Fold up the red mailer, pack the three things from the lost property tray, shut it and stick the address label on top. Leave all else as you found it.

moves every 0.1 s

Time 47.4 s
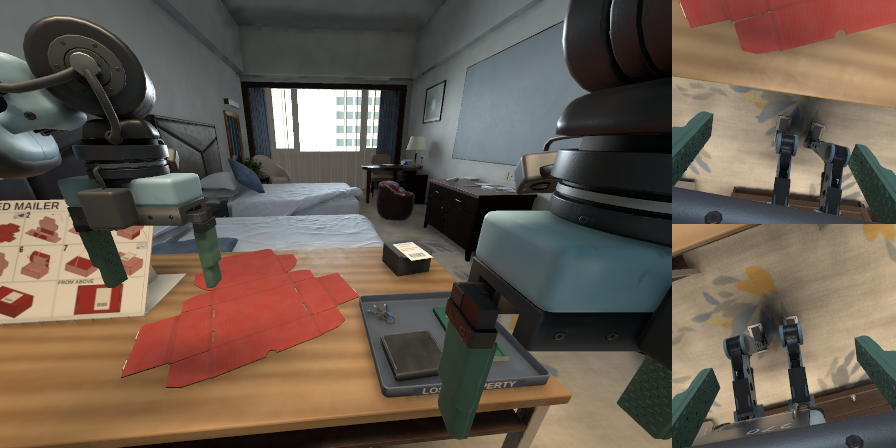C520 R531542274500600501600500501110e604512270 L444543312500600500600500500110e387514268 E500520

hold
R500498500e498503504 L500498500e500502502
R500493499e495508511 L500493500e501506507
R500487499e492507515 L500486500e502504509
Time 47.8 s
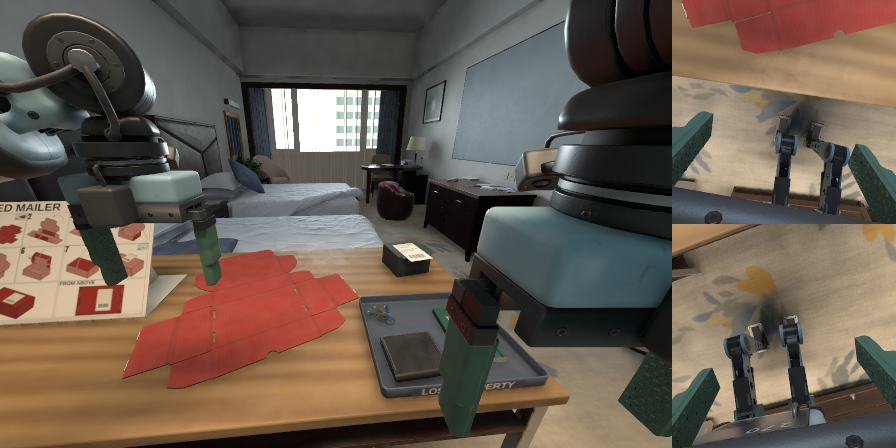C520 R531541274500600501600500501110e603515273 L444542312500600500600500500110e387517269 E500520

R500482500e491502514 L500481499501500500500e503499508
R500477500e489498512 L500476499e504493506
R500475500501500500500e490493509 L500475500e505486503
R500477500e494486503 L500476500e504480500
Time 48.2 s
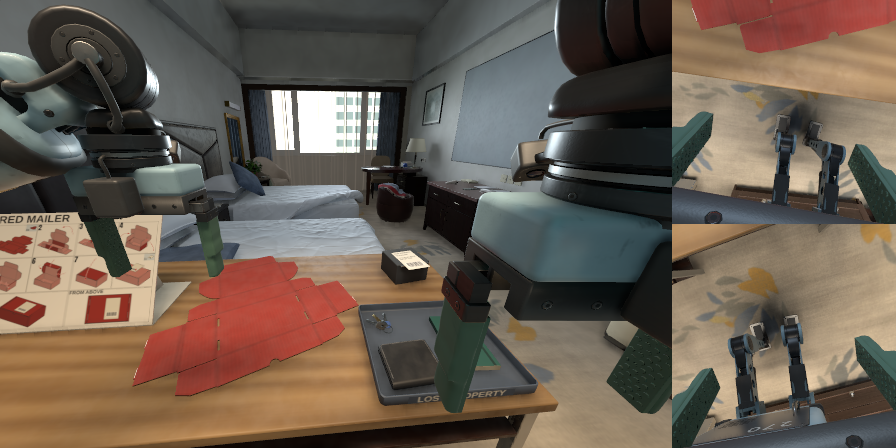C520 R531540276500600501600500500110e599522280 L444540314500600501600500500110e389521274 E500520

R500478500e498480498 L500477500e502478498
R500478500e499479497 L500478500e502478497
R500479500e500479496 L500480500e502479497
R500482500e500481496 L500482500e501481498
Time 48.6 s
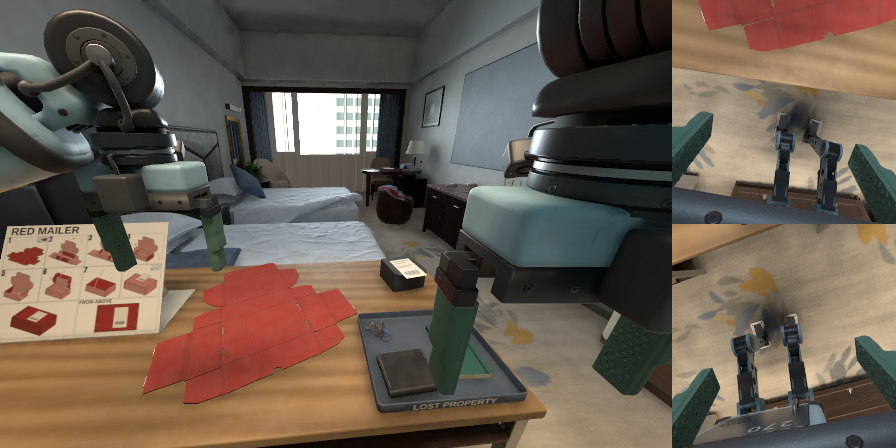C520 R531540279500600502600500500110e599524281 L444540317500600501600500500110e390522276 E500520

R500481500e500481497 L500481500e501481498
R500479500e500479496 L500479500e502479498
R500480500e500479496 L500479500e502479497
R500481499e500480496 L500481500e502480498
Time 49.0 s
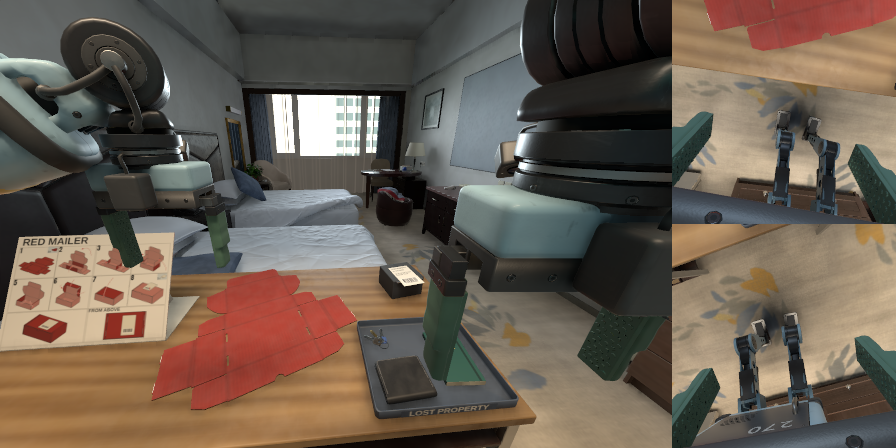C520 R531540282500600502600500500110e599524282 L444540319500600501600500500110e390523277 E500520

R500480500e500480496 L500480500e502480498
R500481501e500481496 L500481500e502481498
R500484501e500483497 L500485501e501483498
R500490501499500500500e502485497 L500490501e500484497
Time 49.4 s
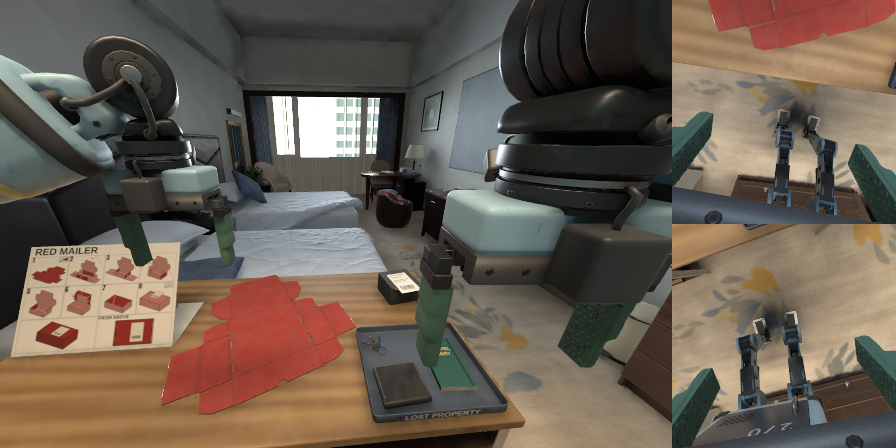C520 R531542285500600501600500500110e599526285 L444542323500600501600500500110e391524280 E500520

L500497502499500500500
L500502501
hold
R500498500
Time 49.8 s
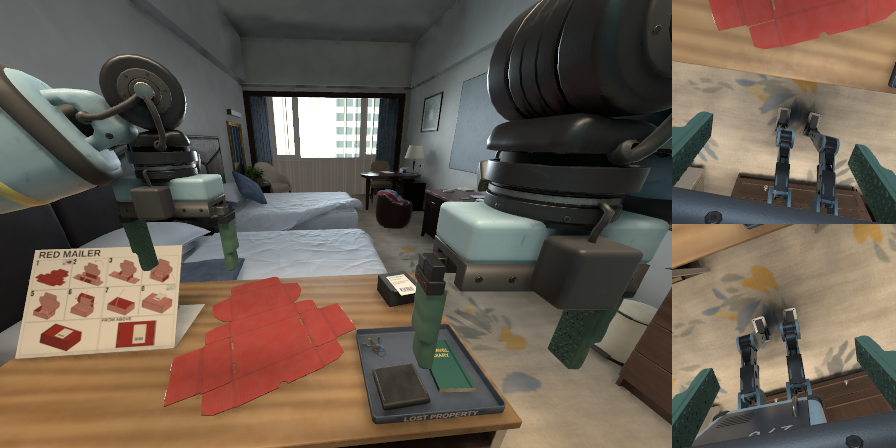C520 R531544286500600501600500500110e599526285 L444545324500600500600500500110e391524281 E500520

hold
hold
B504500506
B513499519
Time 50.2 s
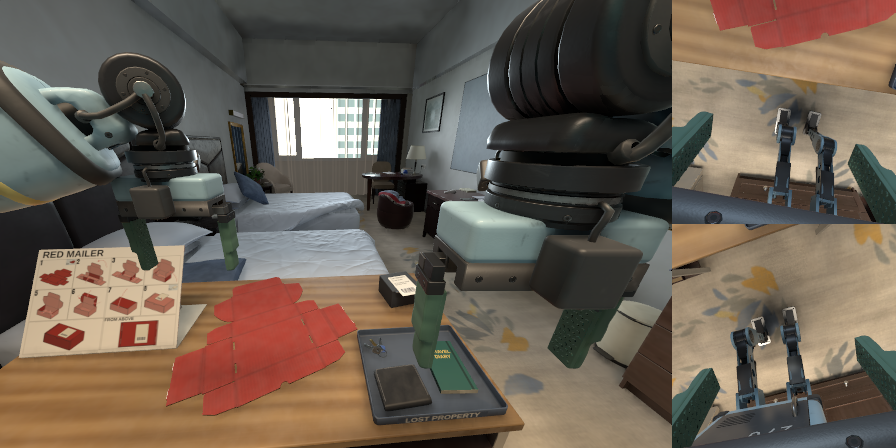C520 R531544287500600501600500501110e600526284 L444544324500600500600500500110e392524282 E500520

B524499534
B534499548
B541499559
B546499566
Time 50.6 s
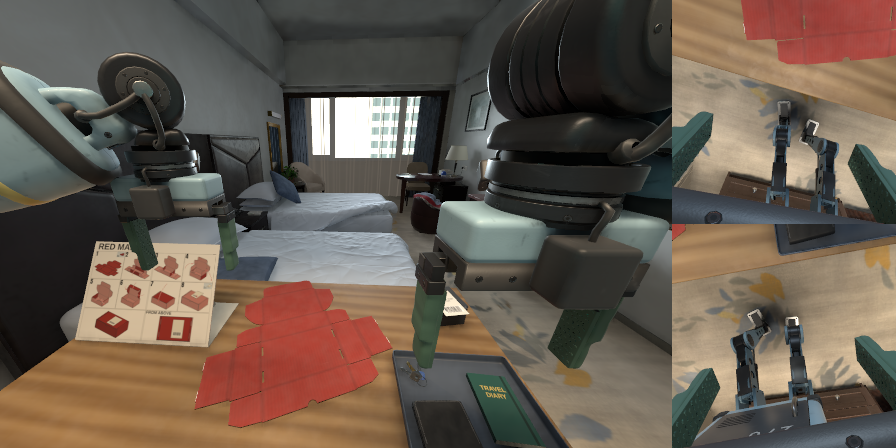C520 R531544286500600501600500501110e601526279 L444544324500600500600500500110e393524281 E500520

B548500569
B548500570
B546500566
B541500559
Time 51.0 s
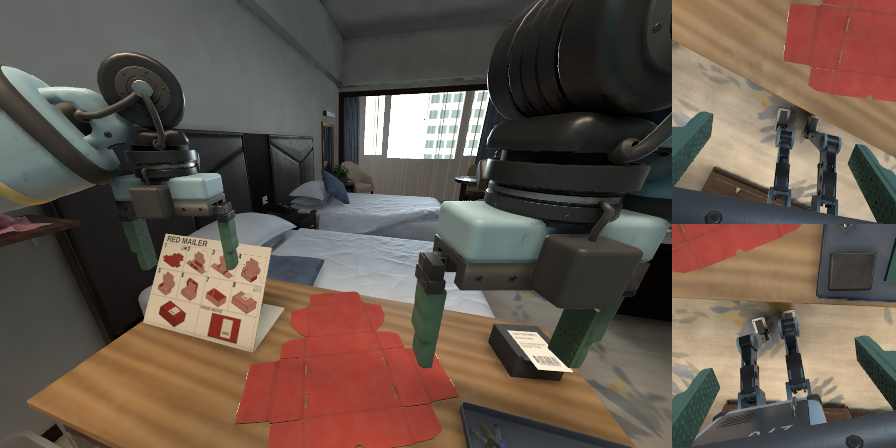C520 R531544286500600501600500501110e601526279 L444544324500600500600500500110e393524280 E500520

B533499549
B523499535
B514499520
hold
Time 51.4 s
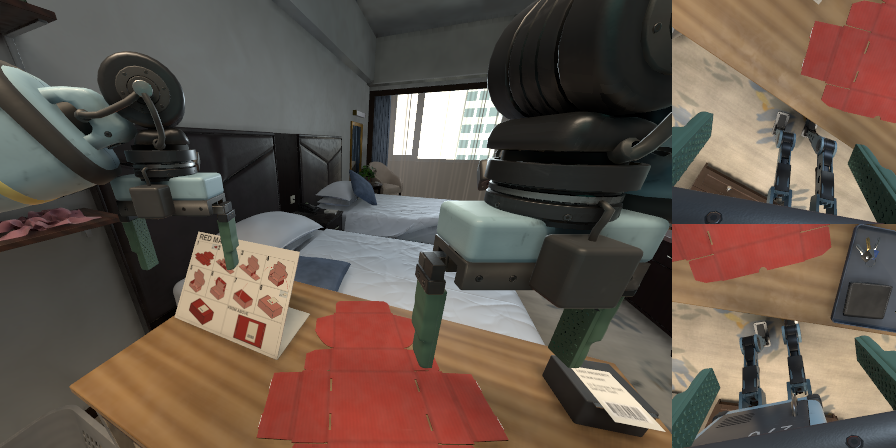C520 R531544286500600500600500500110e600526284 L444544324500600500600500500110e391524280 E500520

hold
hold
hold
hold
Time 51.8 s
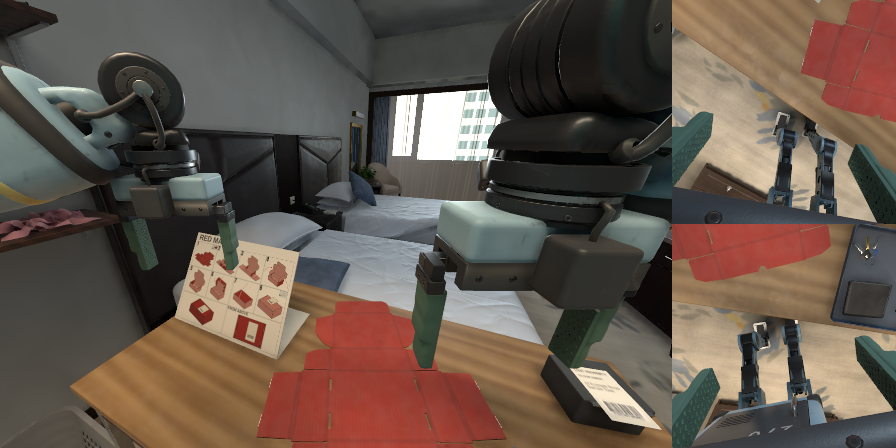C520 R531544286500600501600500501110e599526285 L444544324500600500600500500110e391524281 E500520

hold
L501500500
L502501499499500499500
L505503498498500498500
